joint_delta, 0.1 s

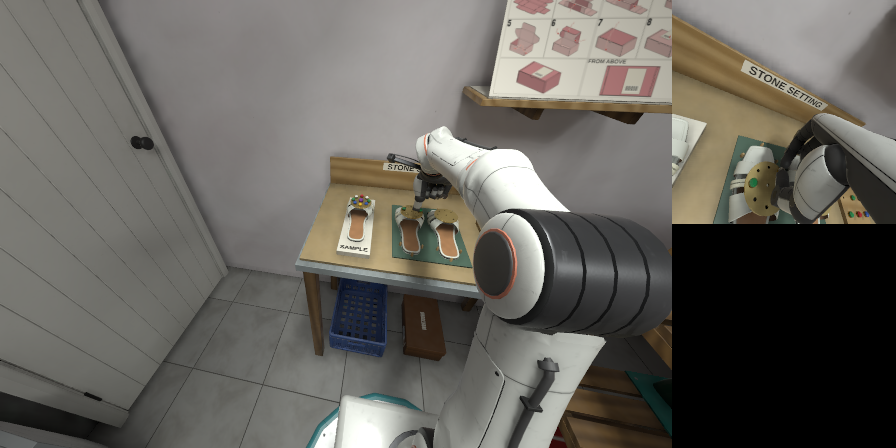R joints -3 14 88 -35 53 22, 725 -4 899, 0 0 -100, 92 -39 0, 0, tips 25 51 155, 27 78 157, 9 63 91, -14 60 81, -31 59 74. Torso joints 287. Base. Camera 26 172 1364, 76 14 -64, 18 -98 0

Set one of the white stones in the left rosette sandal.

R500501502500496503500t501505498i500497498m500500500r500500500l501500500
